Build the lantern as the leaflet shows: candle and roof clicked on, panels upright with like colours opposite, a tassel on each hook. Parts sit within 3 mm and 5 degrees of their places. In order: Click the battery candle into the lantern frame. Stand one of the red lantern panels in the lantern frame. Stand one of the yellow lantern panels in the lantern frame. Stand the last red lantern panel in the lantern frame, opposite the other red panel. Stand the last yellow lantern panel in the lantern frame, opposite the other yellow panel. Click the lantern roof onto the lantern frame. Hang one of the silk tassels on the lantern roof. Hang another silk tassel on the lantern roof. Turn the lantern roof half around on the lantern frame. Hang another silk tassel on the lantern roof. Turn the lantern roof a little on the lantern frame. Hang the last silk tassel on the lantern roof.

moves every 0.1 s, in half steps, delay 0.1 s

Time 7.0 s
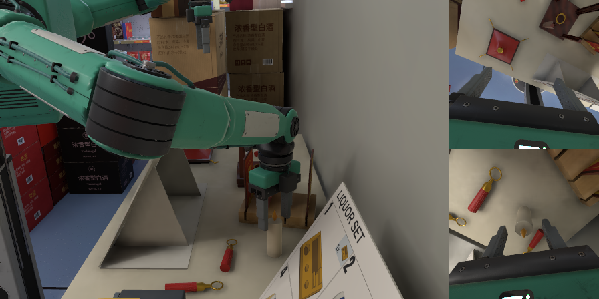C520 R526615436499600500574500568062e475530362 L485537565500600501521501402110e427496635

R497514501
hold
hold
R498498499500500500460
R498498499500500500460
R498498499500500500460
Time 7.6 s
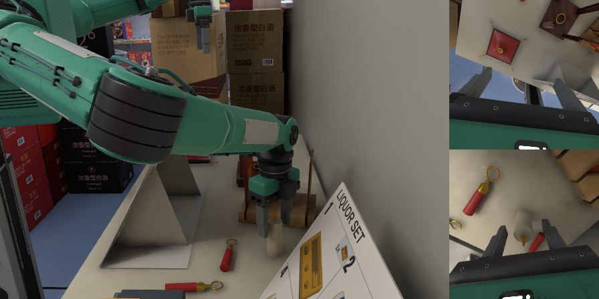C520 R526618436500600500574500568055e476532363 L485537565500600501521501402110e427496635

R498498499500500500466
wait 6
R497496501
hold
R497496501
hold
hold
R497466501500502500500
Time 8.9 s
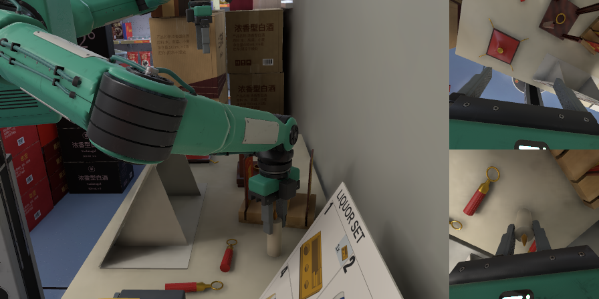C520 R525618436500600500574500568030e476532363 L485537565500600501521501402110e427496635

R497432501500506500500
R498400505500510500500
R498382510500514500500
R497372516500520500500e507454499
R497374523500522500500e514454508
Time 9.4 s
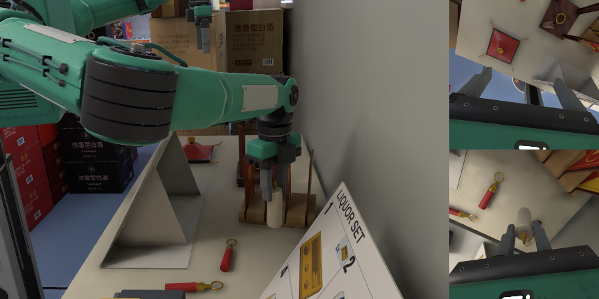C520 R525596437500600500579499561030e475525360 L485537565500600501521501402110e427496635

R498386549500522500500e529462528
R499406578499522502500
R498428604499524502500
R499450617500524500500
R500466624501524498500
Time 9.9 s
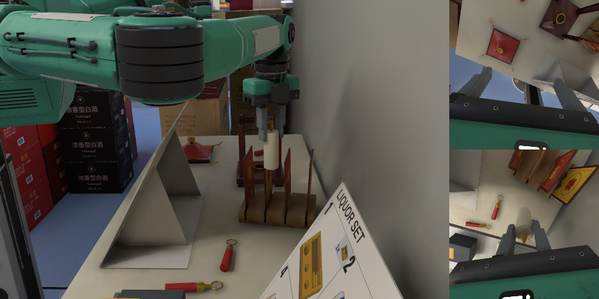C520 R525571456500600500590500543030e483516369 L485537565500600501521501402110e427496635

R499476628501524498500
R497484627501524498500e550490609
R499490628501524498500
R499494628501524498500
R499496628501524498500
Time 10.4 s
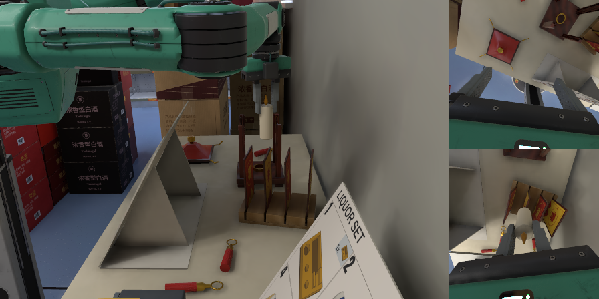C520 R526566490500600500598500521030e497514397 L485537565500600501521501402110e427496635

R500498629501524498500
R499498626501522498500
R498498626501520498500
R499498617503518499500
R499498591503512499500
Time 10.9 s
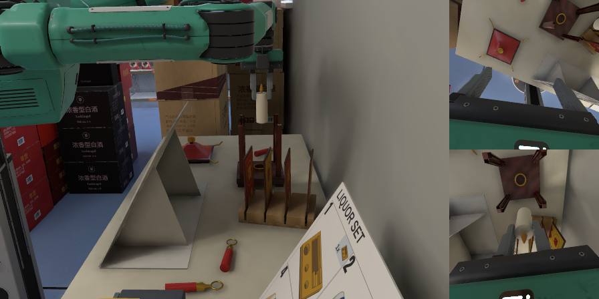C520 R525566524500600499600500501030e502514430 L485537565500600501521501402110e427496635

R500498559501508498500
R502498531
R500498515
hold
R498496499
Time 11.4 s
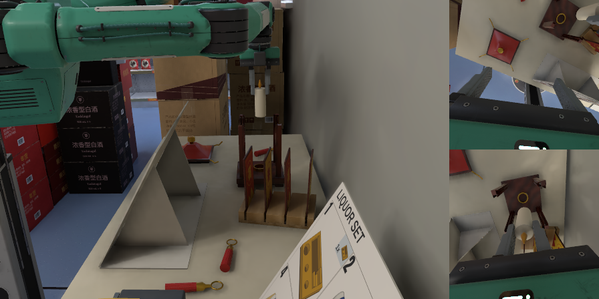C520 R526566537500600499600500496030e500513447 L485537565500600501521501402110e427496635

hold
hold
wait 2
R498498495
hold
R498498495
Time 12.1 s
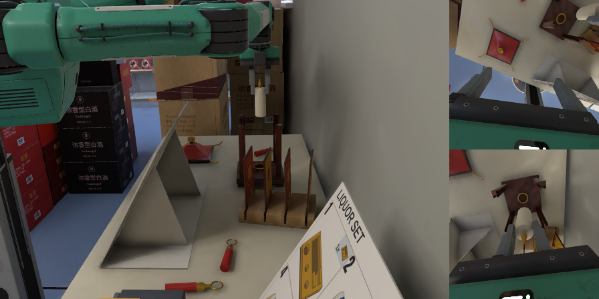C520 R526566537500600500600500496030e500513447 L485537565500600500521500402110e427496635

hold
R499498497500502500500
hold
R496512498502500501500
R493534497504500502500
R493560497
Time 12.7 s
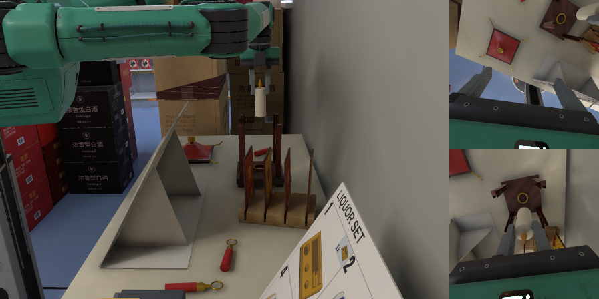C520 R526567537500600500600500495030e500514446 L485537565500600500521500402110e427496635

R497576497
R497586497
R497586497
R496586498
R499584497
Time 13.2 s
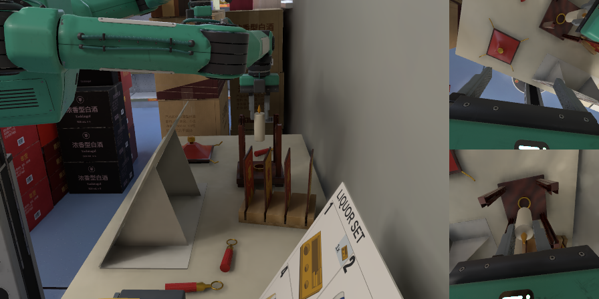C520 R525587537499600501600501495030e500525446 L485537565500600500521500402110e427496635

R498570499
R499548497
R497524497500500500500
R497506497
hold
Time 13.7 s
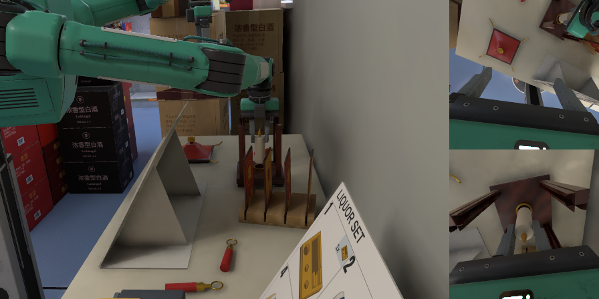C520 R525604537499600501600501495030e498533448 L485537565500600500521500402110e427496635

hold
hold
R499506497
R498514499
R498520499
R497520497
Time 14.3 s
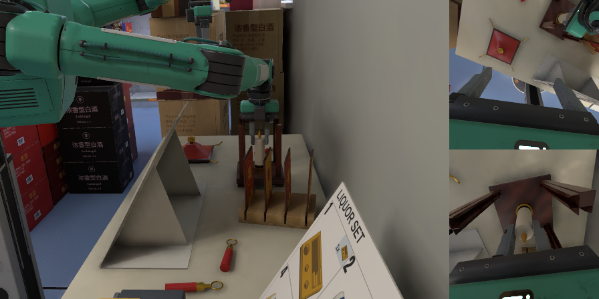C520 R525605537499600501600501495030e498534448 L485537565500600500521500402110e427496635

R497522497
R499524497
R499522497
R497528497
R499530497
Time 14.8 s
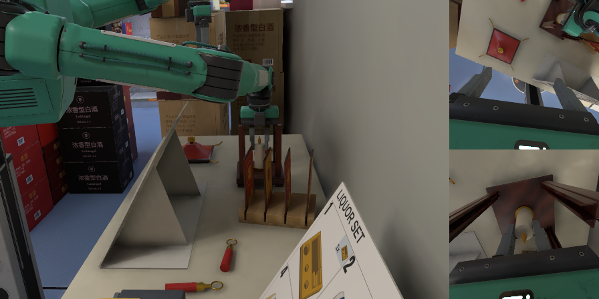C520 R525609537499600501600501495030e497536450 L484536565500600501521501402110e427496635

R499528497
R497514497
R497498497
R497486497
R497478497
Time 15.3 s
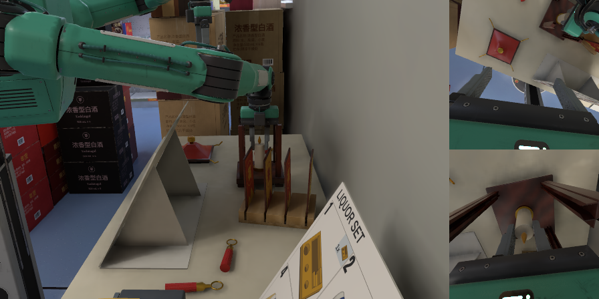C520 R525609537499600501600501495030e497536449 L485537565500600500521500402110e427496635

R497476497
hold
R496490498
hold
hold
